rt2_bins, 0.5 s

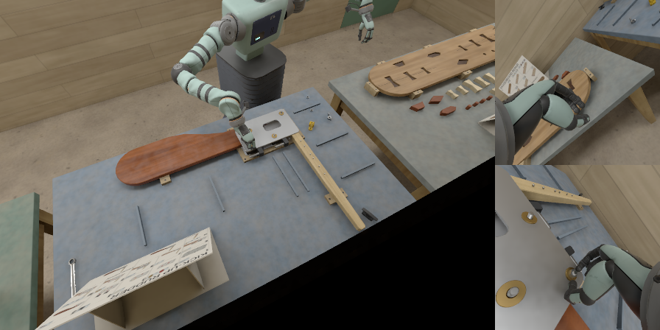R 556 -471 46, 0 0 -100, 100 -6 0, 12, tips 13 21 91, 15 53 92, 5 37 54. L 466 354 150, 0 0 -100, -98 20 0, 12, tips 13 -27 104, 18 -52 105, 3 -52 105. Base. Camera 1018 -820 845, -42 31 -85, 62 78 -3

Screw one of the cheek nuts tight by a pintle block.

0 128 129 128 128 128 129 226 129 130 128 128 126 128 128 128 131 128 128 128 128 128 128 214 128 128 128 128 128 128 128 128 128 128 128 128
